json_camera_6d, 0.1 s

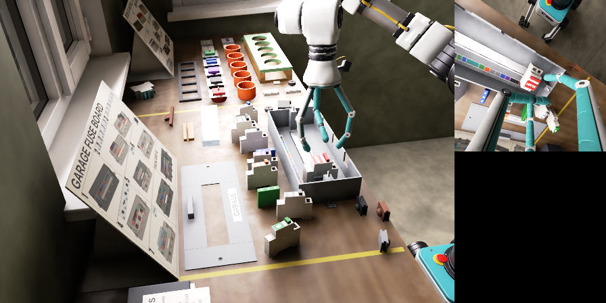R 226 -23 995, 7 91 41, 10 41 -91, 69, tips 0 39 171, 36 21 200, -37 21 200. Base. Camera 666, -6 -83 -56
{"arm": {"position": [0.226, -0.023, 0.995], "rotation": [0.993, -0.107, 0.058, 0.097, 0.406, -0.909], "gripper": 0.069, "thumb": [0.000, 0.039, 0.171], "index": [0.036, 0.021, 0.200], "middle": [-0.037, 0.021, 0.200]}, "base": [0.000, 0.000, 0.000]}

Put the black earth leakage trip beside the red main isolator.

{"arm": {"position": [0.226, -0.024, 0.994], "rotation": [0.993, -0.108, 0.058, 0.097, 0.406, -0.909], "gripper": 0.069, "thumb": [0.000, 0.039, 0.172], "index": [0.037, 0.021, 0.200], "middle": [-0.037, 0.021, 0.200]}, "base": [0.000, 0.000, 0.000]}
